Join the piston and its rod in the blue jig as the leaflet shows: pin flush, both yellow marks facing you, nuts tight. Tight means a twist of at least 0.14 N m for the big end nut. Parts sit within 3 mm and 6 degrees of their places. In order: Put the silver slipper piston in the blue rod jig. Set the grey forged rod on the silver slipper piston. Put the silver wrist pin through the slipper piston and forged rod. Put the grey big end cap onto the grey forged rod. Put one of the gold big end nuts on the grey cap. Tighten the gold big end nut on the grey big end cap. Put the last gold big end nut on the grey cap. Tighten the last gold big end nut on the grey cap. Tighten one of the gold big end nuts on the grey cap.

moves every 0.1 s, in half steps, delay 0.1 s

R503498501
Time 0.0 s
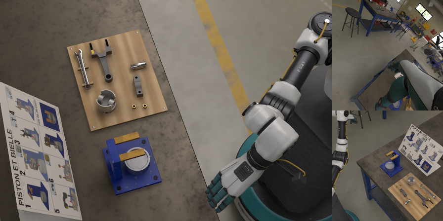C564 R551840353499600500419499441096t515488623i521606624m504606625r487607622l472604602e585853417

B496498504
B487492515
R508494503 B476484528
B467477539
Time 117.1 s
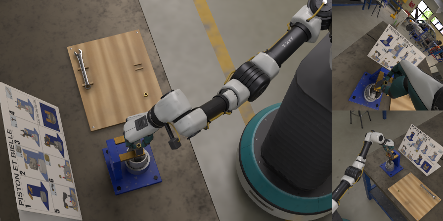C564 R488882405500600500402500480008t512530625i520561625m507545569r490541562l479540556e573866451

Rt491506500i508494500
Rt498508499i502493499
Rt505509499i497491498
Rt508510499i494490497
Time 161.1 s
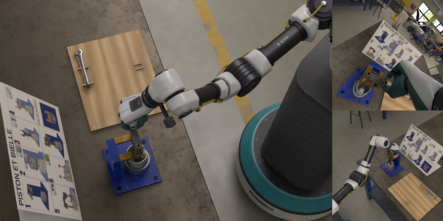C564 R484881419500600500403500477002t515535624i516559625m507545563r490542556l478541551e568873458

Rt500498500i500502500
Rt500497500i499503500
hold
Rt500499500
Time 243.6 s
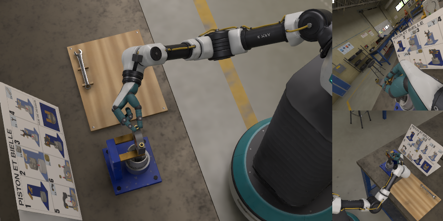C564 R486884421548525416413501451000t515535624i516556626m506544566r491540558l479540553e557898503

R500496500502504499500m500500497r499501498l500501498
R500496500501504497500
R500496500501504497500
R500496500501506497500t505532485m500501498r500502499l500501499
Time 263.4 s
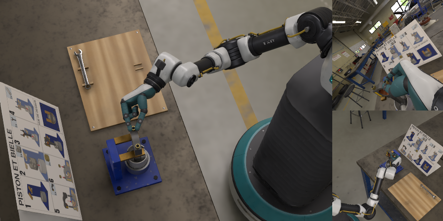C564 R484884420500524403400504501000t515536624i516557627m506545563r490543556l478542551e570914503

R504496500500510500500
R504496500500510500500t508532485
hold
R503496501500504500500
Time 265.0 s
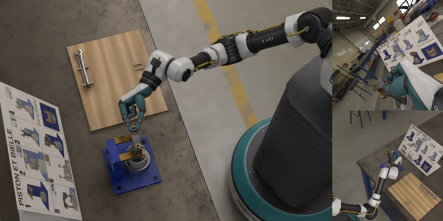C564 R484885420511524403401504489000t516536624i516557627m506545563r490543556l478542551e567910507

Rt500497500i500503500
Rt501495500i500504500
Rt500492500i499509498m500498503r500499502l501498502
Rt500495500i499507498m500497505r500498506l501497503
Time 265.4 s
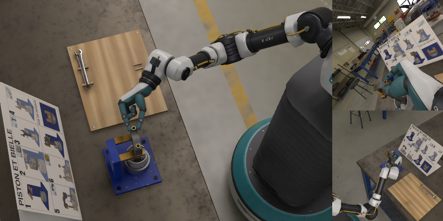C564 R485884421512524404401504489006t516532624i516561627m507545563r490543556l478542551e567910507

Rt499499500i499503498m500499505r500499504l501498506
Ri500499500m500500507r500499503
Ri500497500m500501506r500500502
Rr500500502l500500503
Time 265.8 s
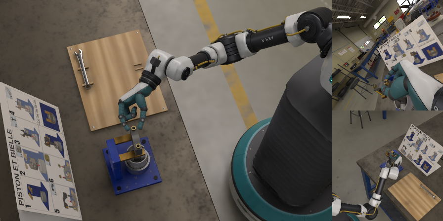C564 R484884421512524404401504489010t515529624i515566625m507543570r490541561l479539557e567910507

R503490501r500500502l500500502
R503480501m500500502r500500502l500500502
R511470506502512499500t500502499i500497499r500499503
R525464518504530499500t501509498i502490498m500500499r500499500l501500499
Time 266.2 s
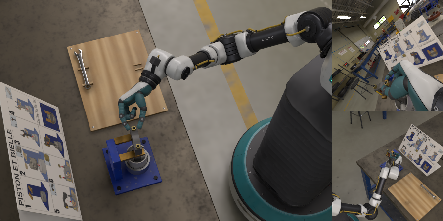C564 R484882421511524403401504490009t515530624i515564625m507543574r490541564l478539559e566909507

R536464526504544499500t500504499i500496499m499500500r500499501l501500500
R541468531502552499500t501510497i502490497m500500498r500500498l500500498
R539472532502554499500t500496502i499505502m500500501r500500502l500500501
R538474530504554499500t499495502
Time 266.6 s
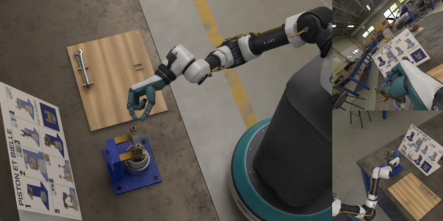C564 R490876427480526405403506522000t516538622i517555623m506543573r490540564l479539558e574918501

R538474530504554499500r500500502
R538474530502556499500i499503500
R538474530504556499500t500499500
R537474528504556499500
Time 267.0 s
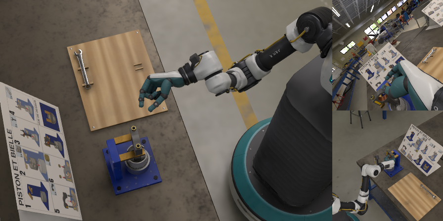C564 R496871434446528421418506558006t515531624i515562625m507543574r490540566l479539560e584923477

R534478525504550499500
R529482518504538499500
R520486511502524499500
hold
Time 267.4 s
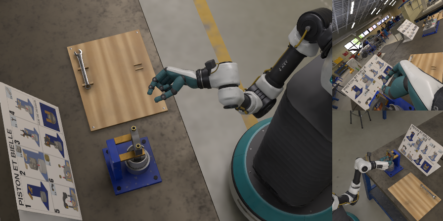C564 R501867440424530442440505580007t515531624i515563625m507543574r490540566l479539560e592921460

R503498501500504500500
R502498499
hold
B501502499
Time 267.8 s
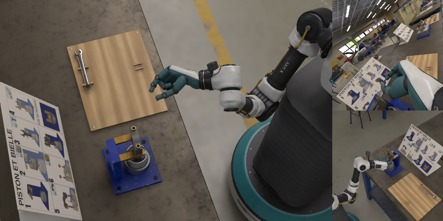C564 R501867440423531444443505582007t515531624i515563625m507543574r490540566l479539560e592921459

B506508495
B512518489
B518527484
B524536479
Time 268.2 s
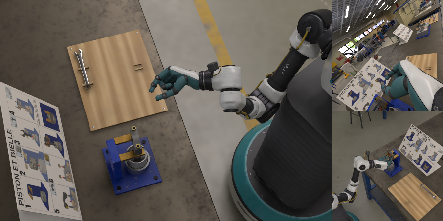C564 R501867439422530446445505583007t515531624i515563625m507543574r490540566l479539560e593920452

B529543475
B533548472
B536551469
B537553467
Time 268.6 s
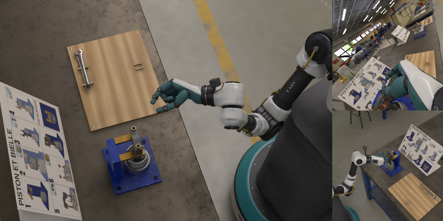C564 R502867427418530452451505587007t515531624i515563625m507543574r490540566l479539560e594921434

B538555467
B537554468
B536552469
B533547472
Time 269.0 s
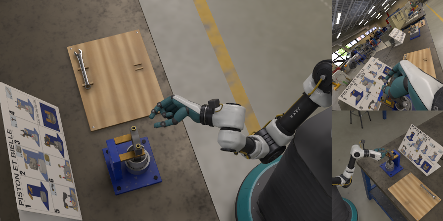C564 R501867415413531461460505592007t515531624i515563625m507543574r490540566l479539560e593921413

B528542475
B523535479
B518526484
B512518489
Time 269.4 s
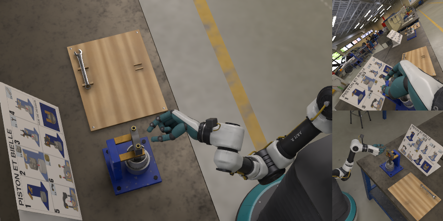C564 R499867405411530467467505594007t515531624i515563625m507543574r490540566l479539560e591921399

B505508495
hold
hold
hold
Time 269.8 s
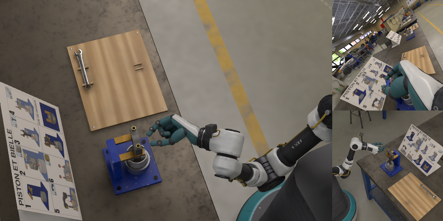C564 R499867405410530468468505595007t515531624i515563625m507543574r490540566l479539560e591921397

hold
hold
hold
hold
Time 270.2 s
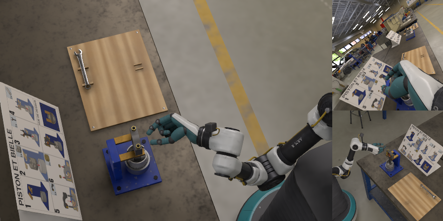C564 R499867404410531468468505595007t515531624i515563625m507543574r490540566l479539560e591921397

hold
R491512499499506503500t500502500i500499500
R477530496500514506500t501508498i501493498m500500499r500500499l500500499
R464548497499524509500t500504499i500497499m499500500
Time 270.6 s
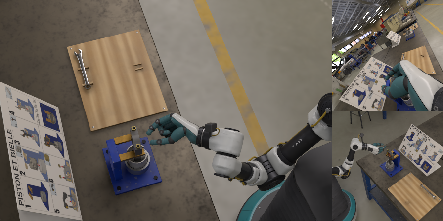C564 R496871405408529472472505596004t515533624i516561625m507543574r490540566l479539560e593922397

R462556496499526509500t501508498i501492498m500500498r500501498l500500498
R473548496499518507500t500499501i500502501m500500501r500500501l501500500
R488528498500508504500t500504499i500497499m500500499r500500499l501500499
R498512501501504502500t499494502i499505502m500500501r500500501l500500501
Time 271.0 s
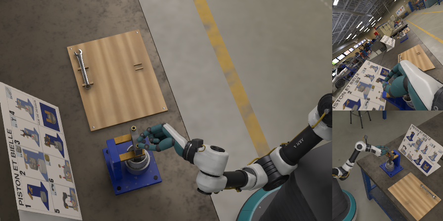C564 R490880405404524484485504599000t516538623i516557624m506543573r490540565l479539559e595924399

R502506499l500500501
Rm500500501
hold
Rt500499500i500501500
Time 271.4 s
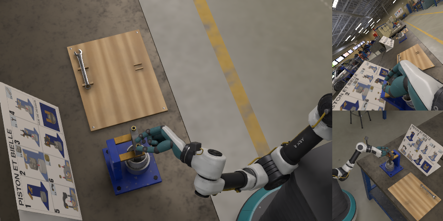C564 R490882405404524485486504599004t515533625i515561626m506543574r490540566l479539559e596924399

hold
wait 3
R502500499500502500500
R504506499500504500500
R504508499499504503500
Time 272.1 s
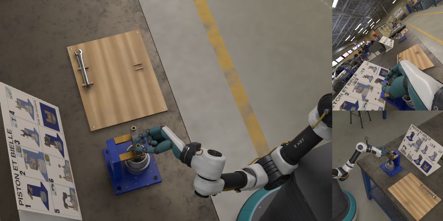C564 R490882405404524487487504599005t515532625i516561626m506543574r490540566l479539559e596924399

R503508497499504503500
R502504499500504500500
R502502499
hold
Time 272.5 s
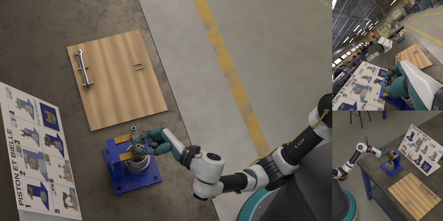C564 R490884405403524489490504599005t515532625i516561625m506543574r490540566l479539559e597924398

hold
Rt500506500i500495500
hold
Rt500502500i500495500
Rt501508498i501493498
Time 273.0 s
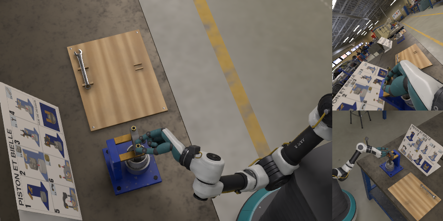C564 R490884405404524489490504599002t515533625i516558626m506543574r490540566l479539559e597924398

Rt502521492i503481492m500500497r500500498l500500498
Rt504532485i506471485r500500497l501500497
Rt504535483i506469483m500500497
Rt504535483i506468483m500500497r500500497l501501497
Rm500500497r500500497
